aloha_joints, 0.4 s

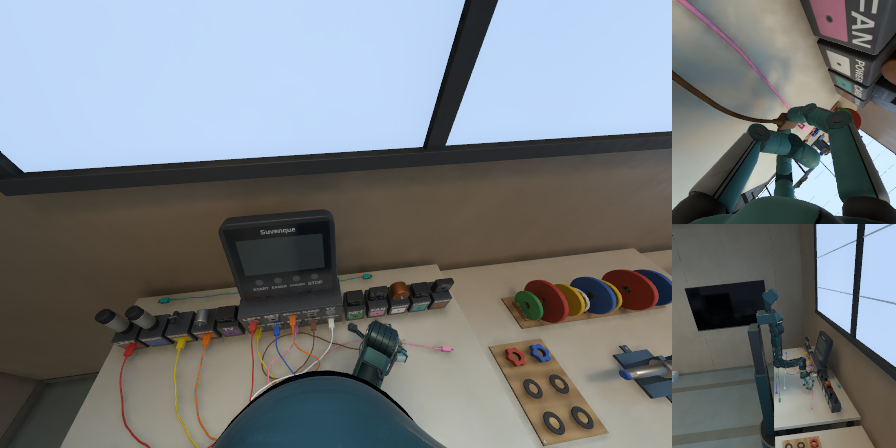R joints 36 -11 124 5 -109 41, 306 -220 50, 23 -61 -76, 12 -76 64, 25, tips 0 30 107, 12 7 148, -17 10 152. Torso joints 787. Base. Head -8 45. Camera 109 -11 805, 70 -10 -71, -14 -99 0
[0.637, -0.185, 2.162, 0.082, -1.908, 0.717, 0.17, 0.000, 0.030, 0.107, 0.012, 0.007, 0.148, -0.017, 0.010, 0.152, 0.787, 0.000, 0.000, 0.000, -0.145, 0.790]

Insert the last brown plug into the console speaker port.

[0.853, -0.220, 2.206, 0.032, -1.856, 0.224, 0.07, 0.000, 0.029, 0.106, -0.007, -0.004, 0.135, 0.005, -0.003, 0.138, 0.787, 0.000, 0.000, 0.000, -0.145, 0.790]
